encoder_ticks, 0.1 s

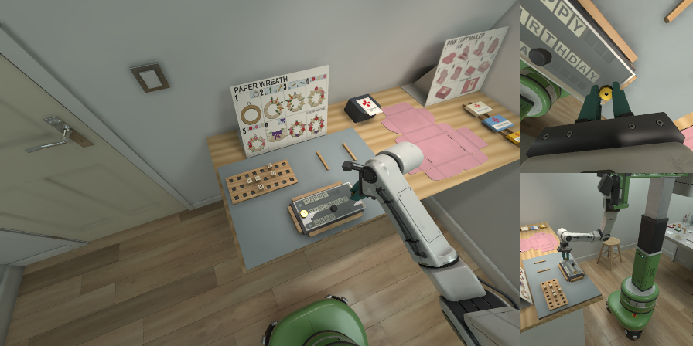R joints 116 33 -109 120 33 -105 131, 610 -239 80, -1 0 -100, 82 -58 -1, 25. Torso joints 587. Base. Head -20 61. Camera 504 172 670, 46 -17 -87, -34 -94 0
3365,2429,805,3409,2421,853,3544,25,587,0,0,2048,1819,2741

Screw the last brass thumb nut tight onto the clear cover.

3364,2429,807,3411,2422,850,3544,38,587,0,0,2048,1821,2741
